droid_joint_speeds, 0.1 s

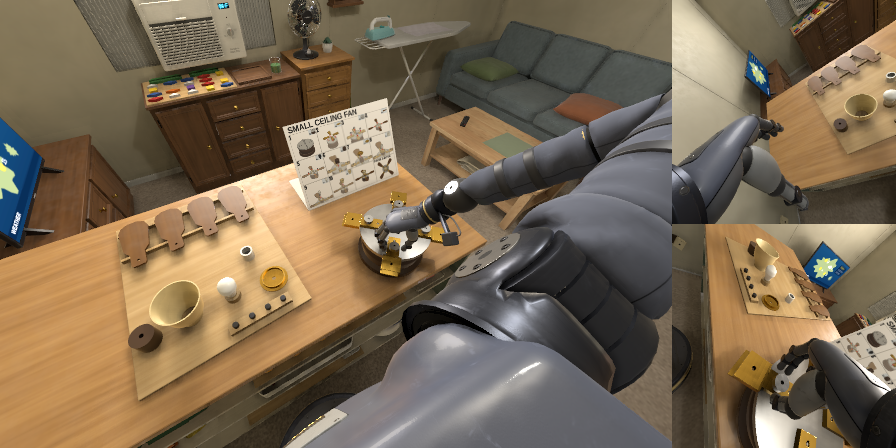R joints 20 106 -71 117 -31 11 96, 313 -424 139, 0 0 -100, 79 61 0, 36, tips 15 21 124, 24 72 125, 7 72 125, -10 41 66, -21 39 59. L joints 65 94 -36 138 86 -82 46, 379 332 432, 0 0 -100, -100 0 0, 96, tips 15 12 123, 21 -106 124, 4 -106 125, -13 -107 122, -28 -104 102. Torso joints 865. Base. Head -40 50. Camera 108 -49 713, 49 -41 -77, -64 -77 0

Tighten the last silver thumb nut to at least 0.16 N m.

[0.00, -0.44, 0.56, -0.61, -0.74, 1.76, -0.81, 0.63, 0.000, 0.000, 0.000, 0.000, 0.000, 0.000, 0.000, 0.000, 0.000, 0.000, 0.000, 0.000, 0.000, 0.000, 0.000, 0.00, 0.01, 0.00, 0.00, 0.01, 0.01, -0.01, 0.00, 0.000, 0.000, 0.000, 0.000, 0.000, 0.000, 0.000, 0.000, 0.000, 0.000, 0.000, 0.000, 0.000, 0.000, 0.000, 0.000, 0.000, 0.000, 0.00, 0.00, 0.00]
